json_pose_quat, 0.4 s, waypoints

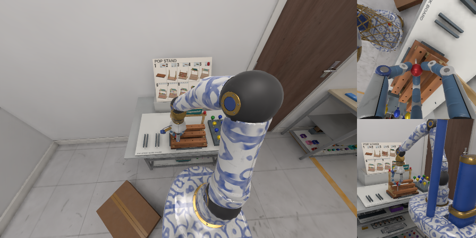R 396 127 131, 1 4 -100, 100 0 1, 22, tips 0 -19 146, 16 10 146, -17 10 146. Base. Camera 17 146 738, 64 -4 -77, -7 -100 0
{"arm": {"position": [0.396, 0.127, 0.131], "rotation": [0.011, -0.707, -0.707, -0.015], "gripper": 0.022, "thumb": [0.000, -0.019, 0.146], "index": [0.016, 0.010, 0.146], "middle": [-0.017, 0.010, 0.146]}, "base": [0.000, 0.000, 0.000]}

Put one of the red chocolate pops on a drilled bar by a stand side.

{"arm": {"position": [0.395, 0.127, 0.131], "rotation": [0.004, -0.707, -0.707, -0.012], "gripper": 0.024, "thumb": [0.000, -0.020, 0.146], "index": [0.016, 0.011, 0.146], "middle": [-0.018, 0.010, 0.146]}}
